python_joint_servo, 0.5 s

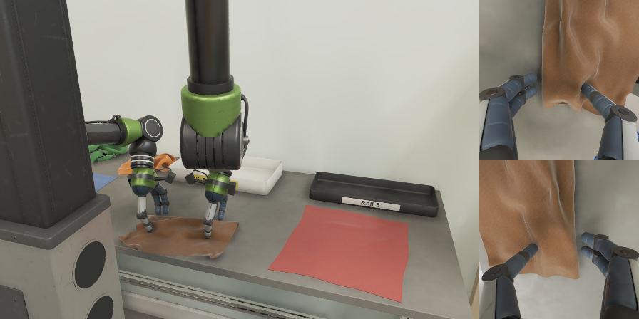R joints -16 -2 81 13 -114 7, 363 -97 24, 5 17 -99, 99 12 7, 66, tips 0 -42 145, 12 41 146, -12 41 146. L joints -20 -5 84 24 -108 25, 343 62 23, 8 -15 -99, -99 -12 -6, 68, tips 0 43 145, 12 -42 146, -12 -42 147. Torso joints 835. Base. Camera -478 -460 566, 88 30 -37, 32 -95 0
right.servo_j([-0.273, -0.034, 1.417, 0.232, -1.987, 0.118])
right.gripper.move(0.066)
right.move_thumb(0.000, -0.042, 0.145)
right.move_index(0.012, 0.041, 0.146)
right.move_middle(-0.012, 0.041, 0.146)
left.servo_j([-0.355, -0.084, 1.462, 0.414, -1.886, 0.443])
left.gripper.move(0.068)
left.move_thumb(0.000, 0.043, 0.145)
left.move_index(0.012, -0.042, 0.146)
left.move_middle(-0.012, -0.042, 0.147)
torso.move(0.835)
base.move(0.000, 0.000, 0.000)

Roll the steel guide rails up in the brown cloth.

right.servo_j([-0.274, -0.022, 1.388, 0.233, -1.984, 0.117])
right.move_thumb(0.000, -0.043, 0.145)
right.move_middle(-0.012, 0.042, 0.146)
left.servo_j([-0.351, -0.073, 1.442, 0.417, -1.888, 0.438])
left.gripper.move(0.065)
left.move_thumb(0.000, 0.041, 0.146)
left.move_index(0.012, -0.041, 0.146)
left.move_middle(-0.012, -0.041, 0.147)
